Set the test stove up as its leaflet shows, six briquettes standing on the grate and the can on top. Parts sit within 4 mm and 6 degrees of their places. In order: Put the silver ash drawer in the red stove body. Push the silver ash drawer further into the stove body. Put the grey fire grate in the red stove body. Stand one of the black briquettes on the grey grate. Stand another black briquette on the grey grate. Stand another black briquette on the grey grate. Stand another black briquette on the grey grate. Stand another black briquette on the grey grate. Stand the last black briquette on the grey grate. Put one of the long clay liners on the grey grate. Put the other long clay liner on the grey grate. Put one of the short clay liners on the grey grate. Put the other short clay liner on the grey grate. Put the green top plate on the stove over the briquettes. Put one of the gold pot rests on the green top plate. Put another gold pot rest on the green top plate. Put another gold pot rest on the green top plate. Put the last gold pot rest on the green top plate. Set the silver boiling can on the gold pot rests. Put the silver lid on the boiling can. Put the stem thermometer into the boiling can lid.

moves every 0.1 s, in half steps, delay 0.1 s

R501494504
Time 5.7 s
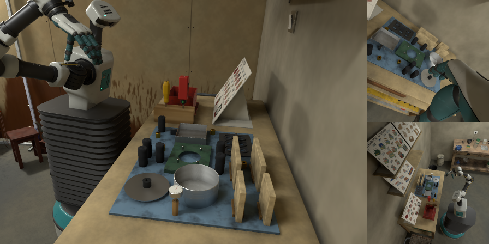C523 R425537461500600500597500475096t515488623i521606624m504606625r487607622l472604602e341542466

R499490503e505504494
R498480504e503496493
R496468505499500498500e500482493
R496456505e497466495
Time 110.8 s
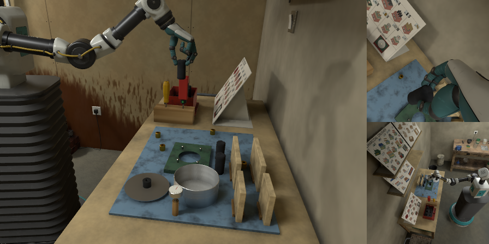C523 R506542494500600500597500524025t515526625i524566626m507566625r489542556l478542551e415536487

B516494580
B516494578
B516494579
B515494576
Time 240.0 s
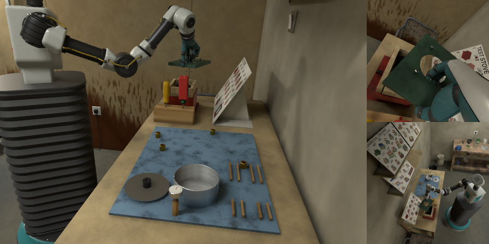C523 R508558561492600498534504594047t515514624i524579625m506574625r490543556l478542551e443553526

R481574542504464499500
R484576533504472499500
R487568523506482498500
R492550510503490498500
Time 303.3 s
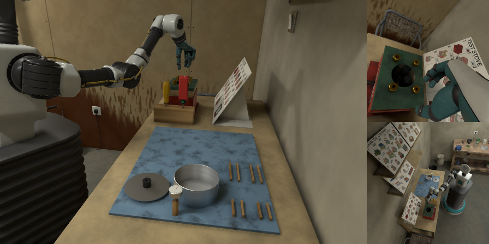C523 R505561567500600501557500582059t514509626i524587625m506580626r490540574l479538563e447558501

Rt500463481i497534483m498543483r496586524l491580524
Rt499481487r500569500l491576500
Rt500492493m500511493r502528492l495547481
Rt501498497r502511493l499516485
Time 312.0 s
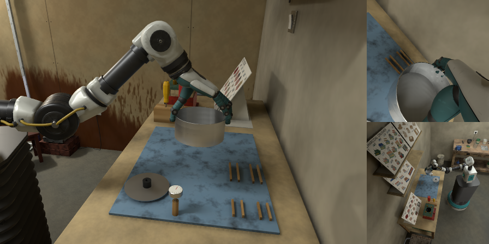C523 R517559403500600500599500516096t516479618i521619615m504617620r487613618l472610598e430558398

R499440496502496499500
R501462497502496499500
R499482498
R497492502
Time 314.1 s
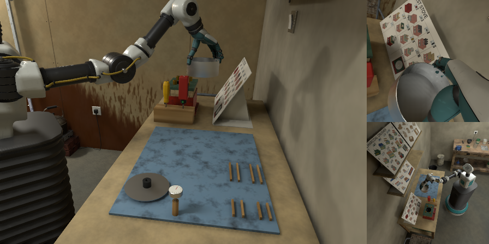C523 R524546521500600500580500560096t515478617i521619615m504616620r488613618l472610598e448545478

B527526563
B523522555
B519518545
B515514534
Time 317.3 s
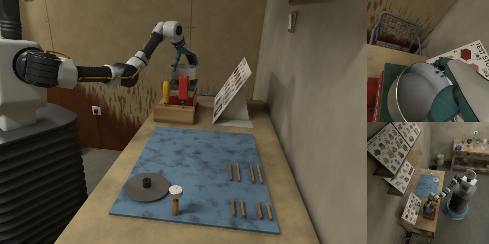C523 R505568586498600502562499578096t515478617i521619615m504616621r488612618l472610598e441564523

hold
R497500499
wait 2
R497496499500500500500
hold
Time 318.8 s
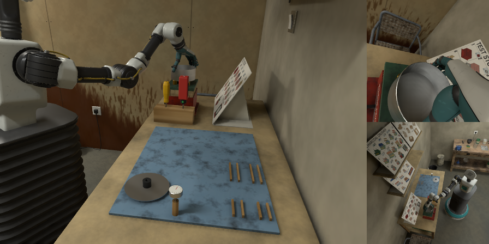C523 R505569586498600503562499578096t518473615i521624612m504621617r488617615l472614595e441565523

Rt498497496i500501500m500503497r500506495
R497490499t500500499i500498502l499503497
R497474499
R496454498
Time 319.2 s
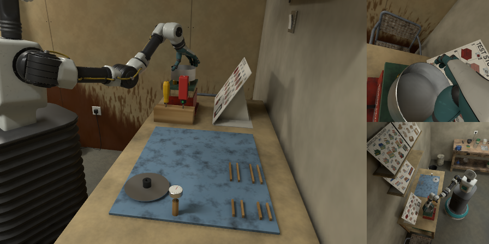C523 R505569587498600503562499578096t515466608i521629608m504629609r488628607l470623586e441564523

R494438499
R494434499
R496444501
R497460499
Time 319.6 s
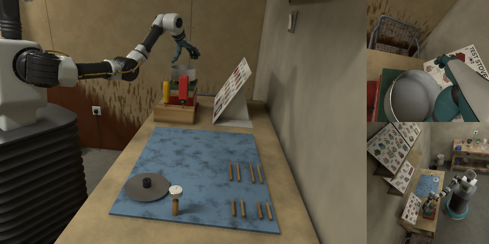C523 R505558586498600503562499578096t515466608i521628609m504629610r488629606l470623586e442556524

R497478499
hold
hold
hold
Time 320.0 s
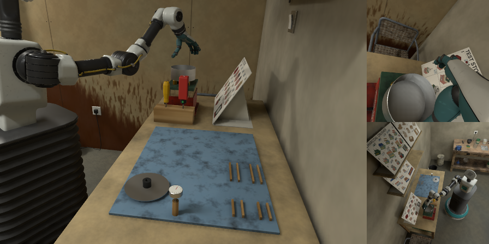C523 R505553587498600503562499578096t515466608i521628609m504629610r488629606l470623586e442551525

Rt500501502i500498502m500499501
Rt501506507i501492508m501495505r500483507l500496504
Rt500513511i502487511m501487510r500442505l502472518
Rt501518512i502482513m502482513r501417477l506432510
Rt500516509i502487508m501483511r502432459l508422477
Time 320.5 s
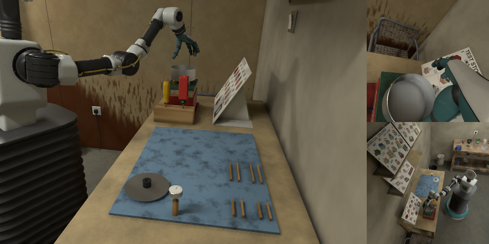C523 R505553587499600503562499578096t516474616i523619617m505621617r487591615l471607600e442551525

Ri501490505m501489506r502467456l506447457
Rt499505502l503481464
Rl501499484
hold
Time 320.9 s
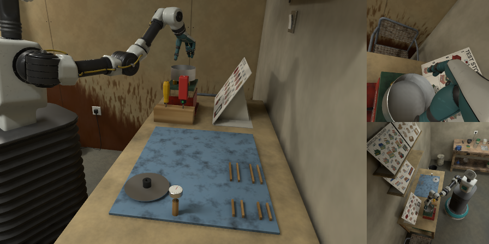C523 R505553587499600503562499578096t515487623i524607624m506607625r490540568l478539564e442551525

Rr500500499 B497500495
Rl500500499 B490499485
R494494495500500500500 B481499473
R493492490 B472498462
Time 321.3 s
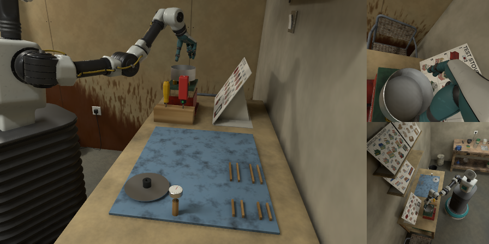C523 R507554580498600502565499576096t515488623i524606624m506607625r490540566l479539560e442551521

B464498451
B458498442
B454499435
B449499428
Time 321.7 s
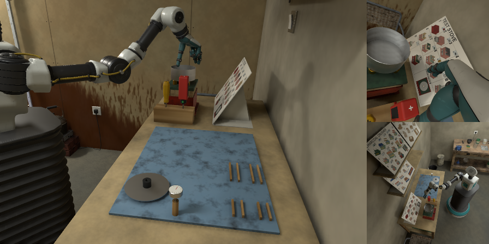C523 R511553540499600503576499565096t515488623i524606624m506607625r490540566l478539560e439552496

B447499425
B445499423
B446499424
B448499426
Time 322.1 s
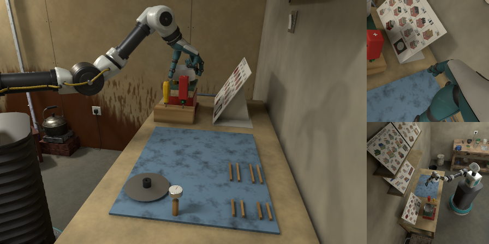C523 R506553484499600503589499546096t515488623i524606624m506607625r490540566l478539560e426551458

B451499430
B455499437
B461499445
B468499455
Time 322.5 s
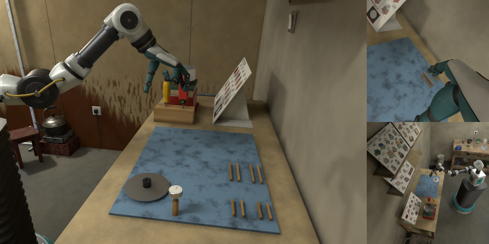C523 R491553436500600503596499528096t515488623i524606624m506607625r490540566l478539560e406551425

B477499467
B485499479
B493499491
hold
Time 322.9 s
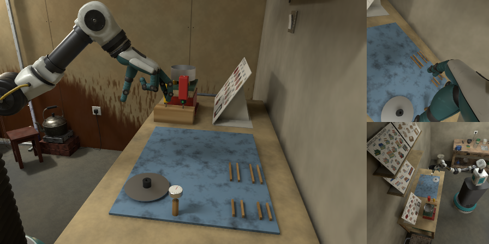C523 R481553416501600503598499519096t515488623i524606624m506607625r490540566l478539560e394551411

hold
hold
hold
hold
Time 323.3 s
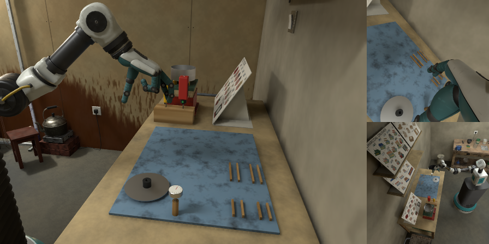C523 R482554417500600503598499519096t515488623i524606624m506607625r490540566l478539560e393551410

hold
hold
hold
hold
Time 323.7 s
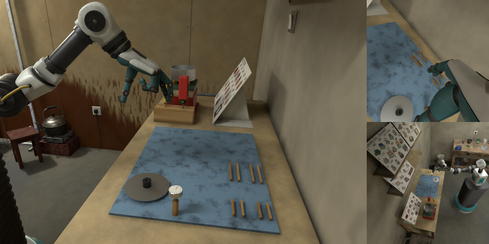C523 R481553416500600503598499519096t515488623i524606624m506607625r490540566l478539560e393551410

hold
R495518493t500510501i500487501m500488500
R497540485497502499500t500512501i500485501m500487500
R498558482498504501500t500514501i500487500m500487500
R500558486498504501500i500489500m500487501
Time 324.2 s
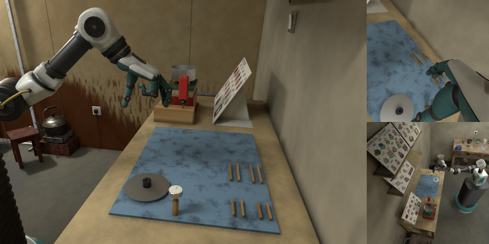C523 R481558415500600502598499518087t515494624i524595626m506598625r490540566l478539560e393556409

R498562489i500487500m500488500
R496560491497502499500i500487500m500488500
R496564491t500503498i500489500m500488500
R499564491t500509499i500495500m500495500
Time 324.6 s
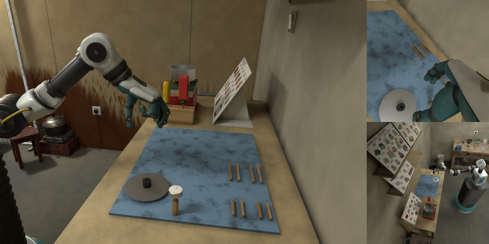C523 R481572412500600501599500516063t515504625i524580625m506583625r490540566l478539560e391566408

R497564492500502500500t500511500i500497500m500495500
R498562494t500512500
R497562495t500503500i500497499m500496499l501500499
R497562495t500503500i500499500m500499500
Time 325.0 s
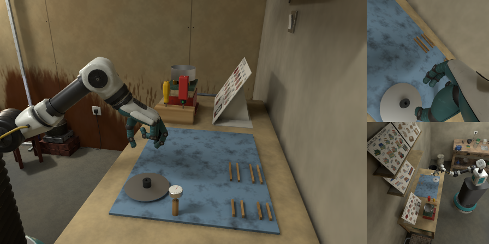C523 R481586410500600501599500515046t515514624i524575625m506576625r490540566l478539560e388576406

R498564497497502499500t500503500i500498500m500498500
R498562497t501512499i499496500m500495499r500501498l500500498
R497558499t500503500i500499500m500499500r500501500l499500500
R497546499i500502500m500502500l500500501
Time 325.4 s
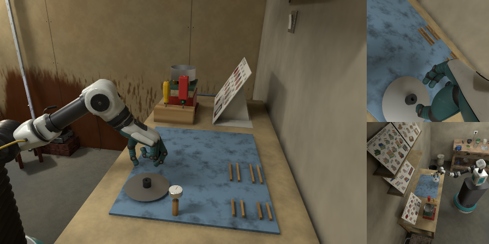C523 R481600409500600500599500514038t515520624i524572625m506573625r490540566l479539559e385584405

R497526499r500500501
hold
hold
hold
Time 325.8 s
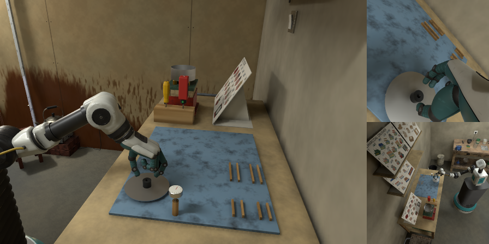C523 R481607408500600500599500514039t515520624i524574625m506574625r490540566l479539560e383587404

R497516502
R497534502
R495538503
R497528502502500499500
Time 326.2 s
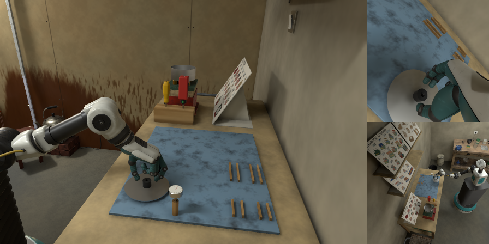C523 R481612408500600500599500514039t515520624i524574625m506575625r490540566l479539560e383589404

R497514502
hold
R498496501
hold
Rt500506500i500496500m500496500
hold
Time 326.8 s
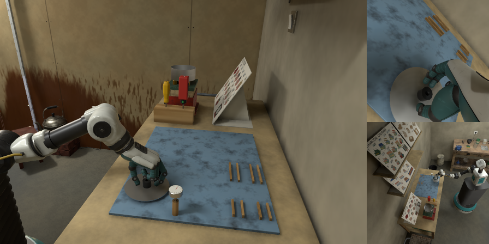C523 R481615409500600500599500514039t515520624i524574625m506575625r490540566l479539560e381591404

Ri500496500m500496500
Rt500504500i500496500m500496500
Rt500504500i500496500m500496500
Ri500496500m500496500
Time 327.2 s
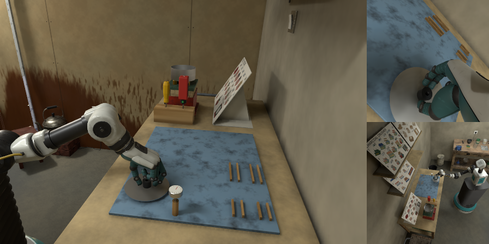C523 R481615408500600500599500514029t515526624i524569625m506570625r490540566l479539560e381591404

Rt500504500i500496500m500496500
Rt500499500i500496500m500496500
Ri500496500m500496500
Ri500501500m500496500
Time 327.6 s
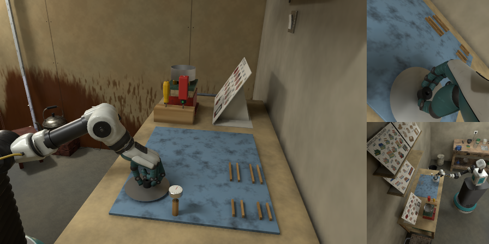C523 R481615408500600500599500514021t515529625i524565625m506565625r490540566l479539560e381591404

Rm500495500
Rt500502500i500499500m501500500
Rt500506499i500496500m500499499r500500499l500500499
Rt500508498i500495499r500500497l501500497
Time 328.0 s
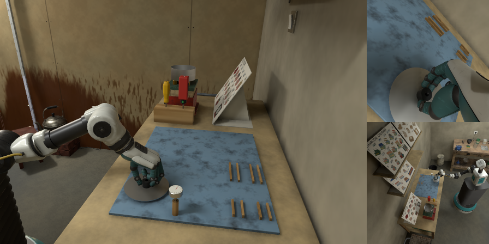C523 R481615408500600500599500514022t515526625i524565625m506562626r490540566l479539560e381591404

Rm500497499
Rt500508498i499496499r500500497
R497492502t501508498m500496498r500500497l501500497
R497476502t501509498i499495499m499496498
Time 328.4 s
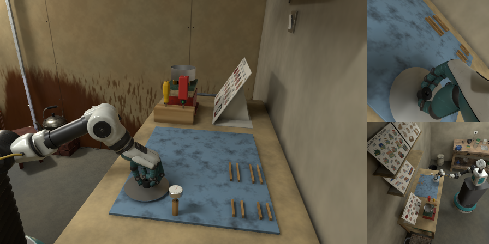C523 R481615408500600500599500514019t515528624i524563625m507562625r490540563l479539557e381591404

R498456501t501510498i499494498m499495498r500500497
R498432501r500500497l500500498
R497412499t501511497m500495498l500500498
R497394499t501513496i499493498m500495498r500501497l500501498
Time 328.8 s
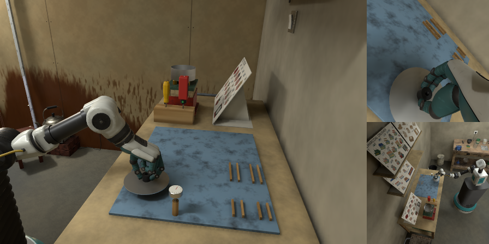C523 R481608409500600500599500514018t515529624i524562625m506562625r490540560l479539554e383588404

R497386502t501514496m500494498
R497382502500498500500l500501499
R496384501i499492498r500501499l500501499
R496382498500498500500
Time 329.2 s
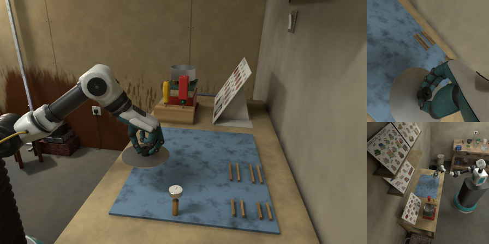C523 R481586409500600501599499515017t515529624i524562625m506561625r490541557l479540552e388577405

R496384498500496500500
R496394498500496500500r499501499l500501499
R494408499500496500500
R493430497500494500500
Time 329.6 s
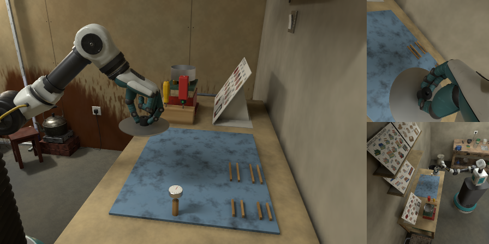C523 R481562408500600501599500517017t515529624i524562626m506561625r490542557l478541551e393560406

R493448497500494500500
R494474499
hold
hold
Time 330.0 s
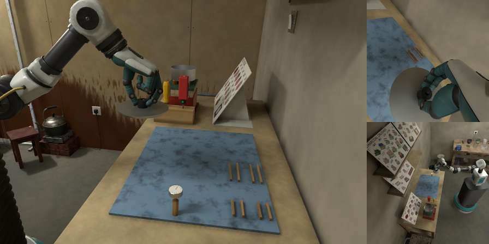C523 R480552407500600501598500520017t515529624i524562626m506561625r490542556l478542551e394551405

hold
hold
B501500502
B505502508
B511504516
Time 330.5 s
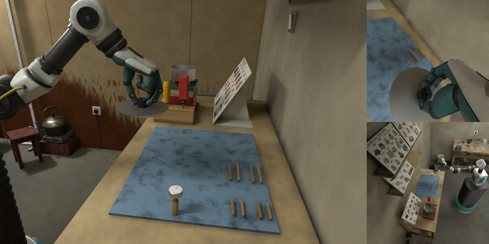C523 R481552408500600501598500521017t515529624i524562626m506561625r490542556l478542551e394551405

B518505524
B523507532
B528509540
B532510547
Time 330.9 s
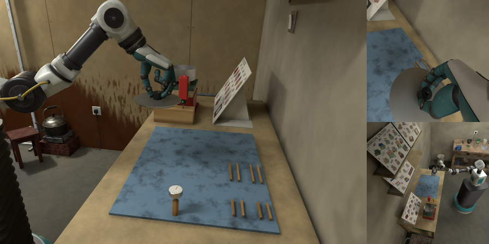C523 R490552428500600501596500529017t515529624i524562626m506561625r490542556l478542551e403551416

B536512553
B539513557
B541514560
B543515563
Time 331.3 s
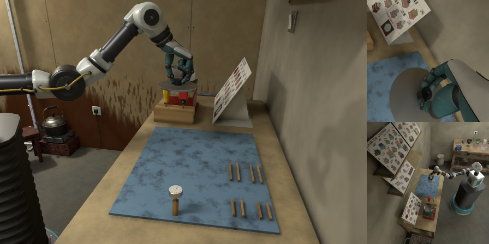C523 R503552469500600501590500544017t515529624i524562626m506561625r490542556l478542551e418551442

B544515564
R496494501 B543515564
B543515563
B540514559
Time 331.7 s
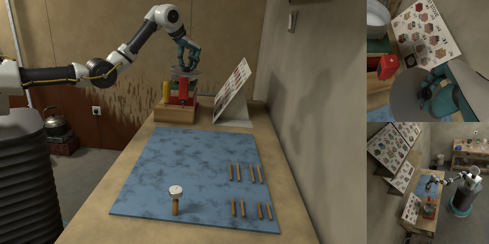C523 R510552520500600500580500560017t515529624i524562626m506561625r490542556l478542551e431551477

Ri498492497r500501500 B538513556
B535512551
B531510545
B527508539
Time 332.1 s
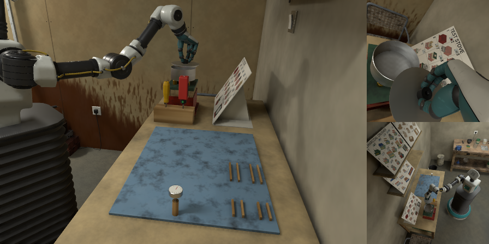C523 R508552563500600500569500573017t515529624i524562625m506561625r490543556l478542551e437551509

B522507532
B516505523
B510503515
hold
